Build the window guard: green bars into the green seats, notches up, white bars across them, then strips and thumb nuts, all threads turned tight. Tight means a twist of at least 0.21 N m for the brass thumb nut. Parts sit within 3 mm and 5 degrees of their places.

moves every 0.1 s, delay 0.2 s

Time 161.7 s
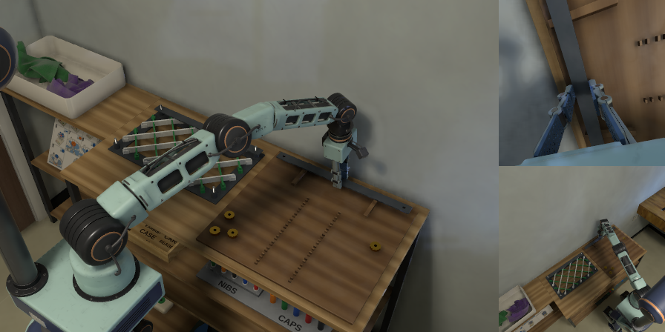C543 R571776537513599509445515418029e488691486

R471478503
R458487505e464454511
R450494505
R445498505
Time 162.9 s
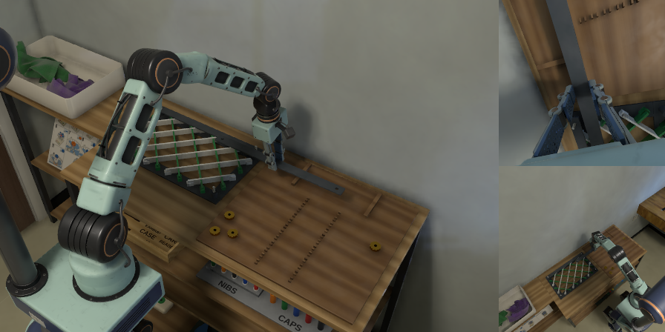C543 R516765545514599510445516418029e446649490

R446498506
R446498506
R446498506
R445498506e469493496
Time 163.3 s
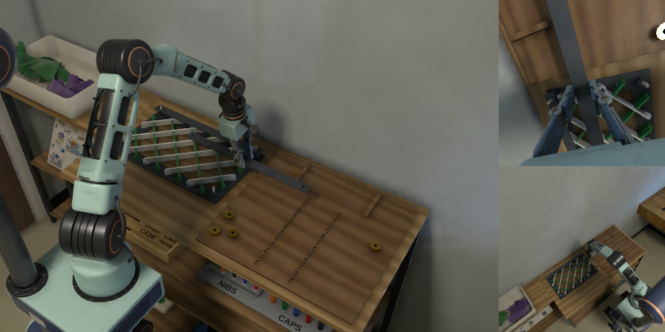C543 R492765548514599510444516419029e433644488

R446499506
R447499506
R447498506
R446498506
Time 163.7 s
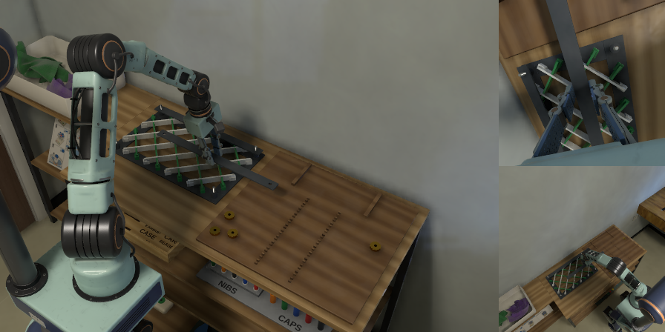C543 R469765550514599509444516419029e419641486

R446498506
R448498506e473500495
R454499505e476501496
R466502503e484502498
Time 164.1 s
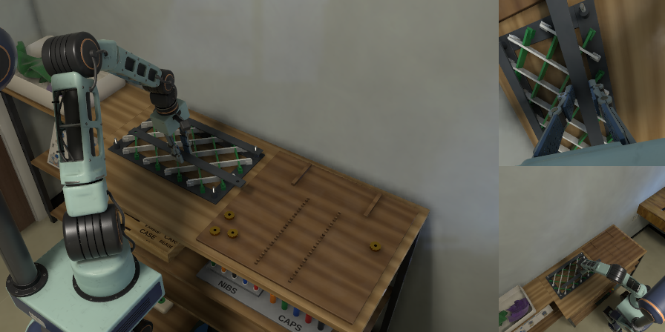C543 R446764553514599509444516419029e407640484

R482505502
R493507501
R499508500
hold
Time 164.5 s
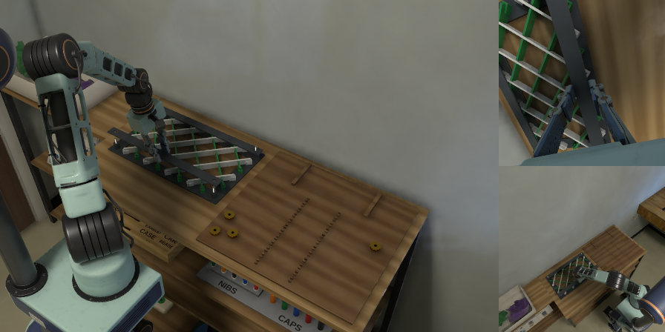C543 R433766555514599509444515419029e402642484

R500500500
hold
hold
hold
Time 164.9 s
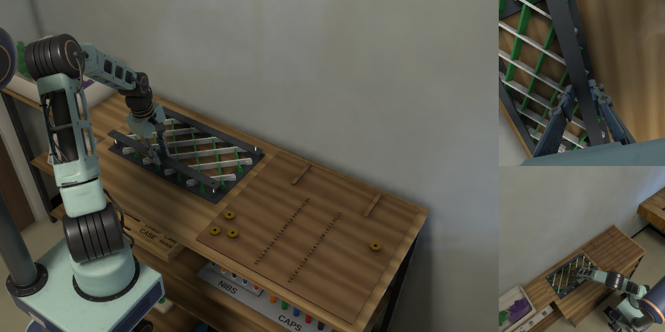C543 R433769555513599509444515419029e403642485

R500500500
R500503500
R500504501
R500504500
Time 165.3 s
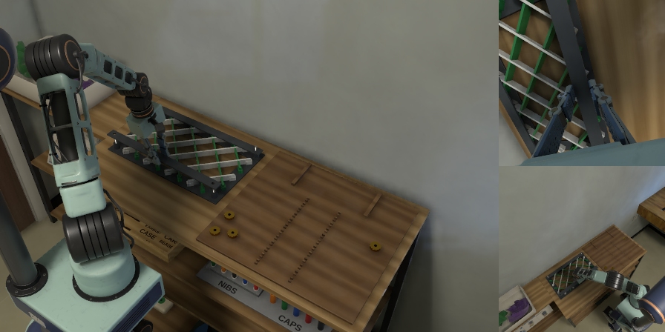C543 R433769555513599509444515419029e403643485

R500504500
R500504500
R500504500
R500504500
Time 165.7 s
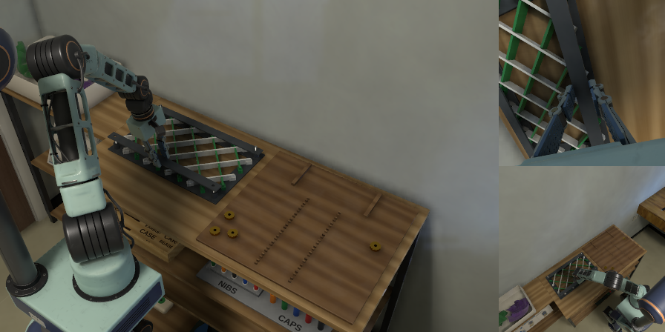C543 R433772555513599509444515419029e403644487

R500505499500500499500
R500504499
R499504499
R499504500
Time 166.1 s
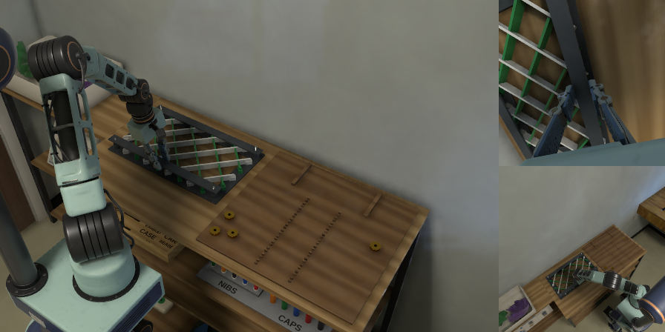C543 R433775555514599509444516418029e402645488

R500504500
R500503500
R500501500
hold
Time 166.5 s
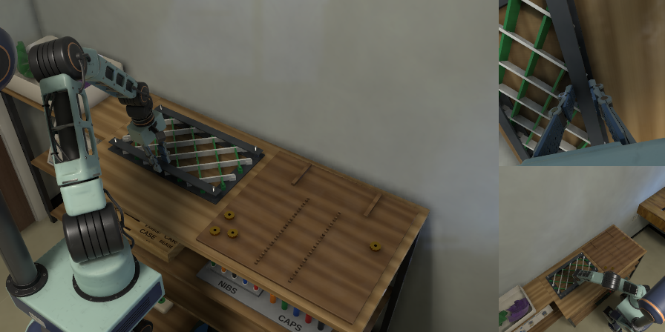C543 R433777555514599509444515418029e402646489

hold
R500501500500500500511
hold
hold
hold
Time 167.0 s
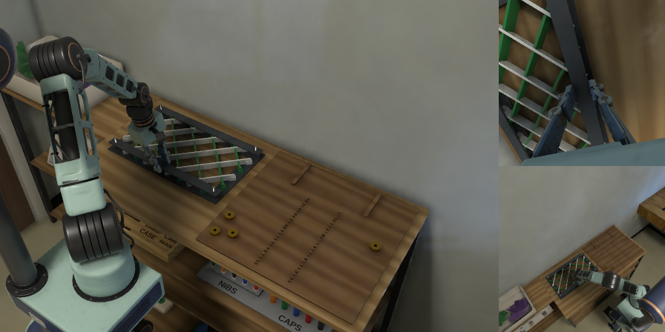C543 R433777555514599509444515418036e402646490

R500499499
R500494500
R501488499
R502481497
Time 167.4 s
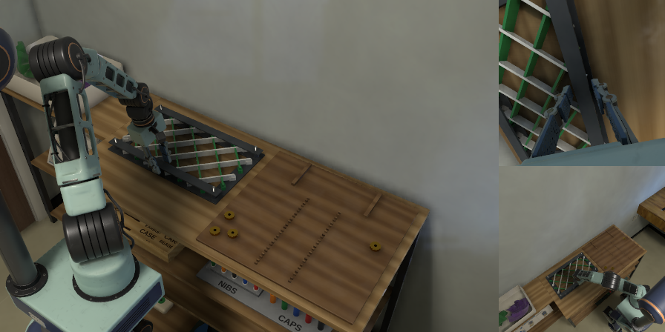C543 R433776555514599509444516418040e402646489

R506481491499500501504
R514488480499500502500
R523496469499500502500e514486486
R527499462498500502500
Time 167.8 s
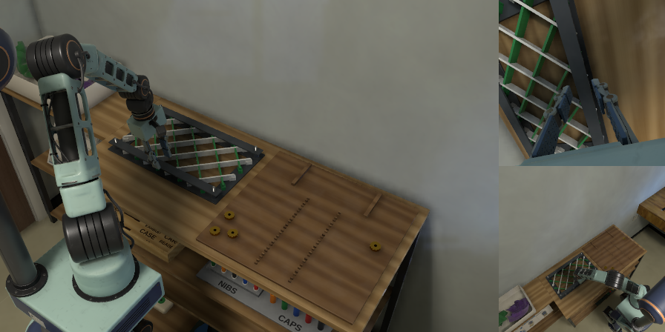C543 R436769551513599509444514418044e405640484

R530500458497501503500
R531501458498501503500
R531501457498501502500
R531500456497500502500
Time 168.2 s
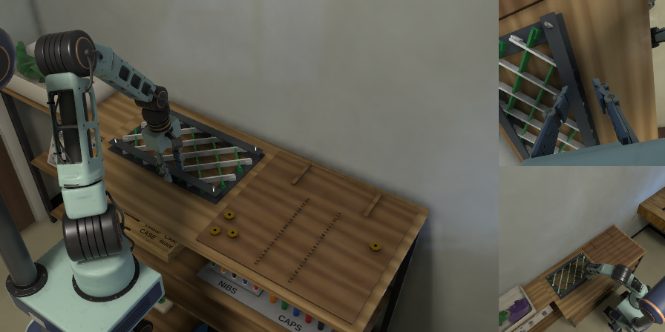C543 R448769533509599506443510418044e415634477

R531500456497500503500
R532500456497501503500e519493486
R531500457497501502500e516495488
R531500457497500502500e517496488
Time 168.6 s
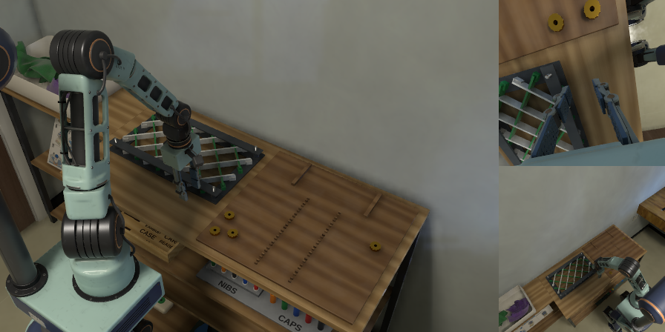C543 R462769514504600503442505419044e424630469

R530501458498500502500e518497489
R528501461498501502500e516498491
R523502468498501502500
R514506480498500501500
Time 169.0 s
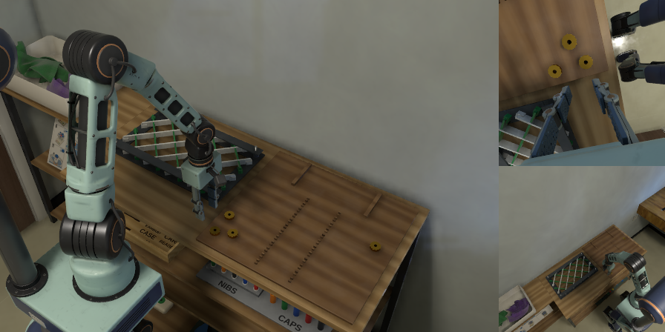C543 R474769496500600501442501419044e432628464

R506509491
R502510497
R501509499
hold
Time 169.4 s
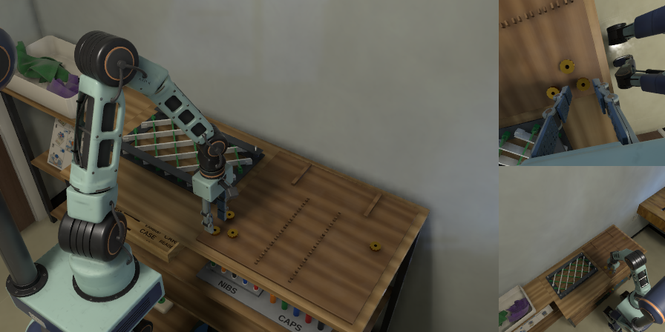C543 R478772490499600499442499419044e436630465

hold
hold
hold
R498503501
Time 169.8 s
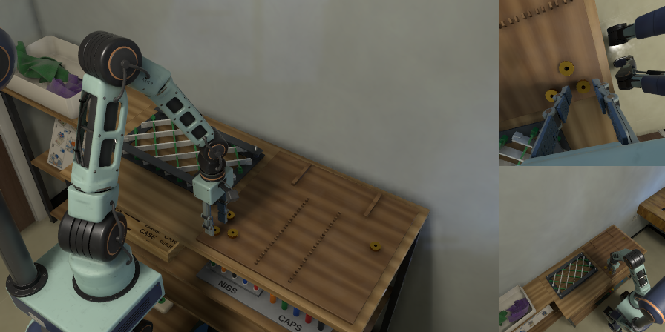C543 R478774490499600499442499419044e436630466

R497506501
R497510500500500501500
R498511500
R499510500
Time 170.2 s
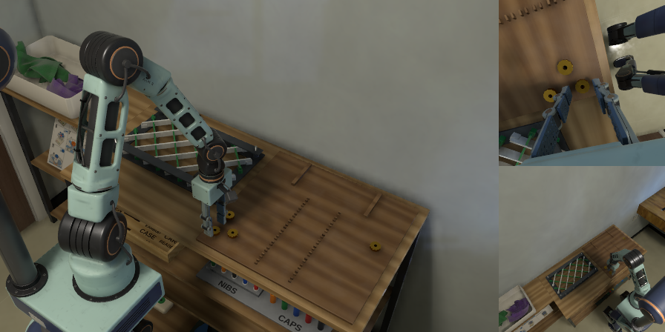C543 R477776490499600499442499419044e438631468

R500507500
R501504500
hold
R500500500
